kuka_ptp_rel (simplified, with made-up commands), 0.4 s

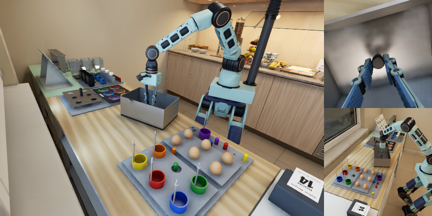R joints 21 44 -33 92 28 53 -60, 421 -376 83, 0 -1 -100, -6 -100 1, 26. Torso joints 293. Base. Camera 1186 17 491, -82 -34 -45, -41 91 7

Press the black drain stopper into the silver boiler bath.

PTP_REL {A1 0.40, A2 3.06, A3 0.60, A4 0.57, A5 2.55, A6 -2.96, A7 -1.79}
GRIP(0.4)
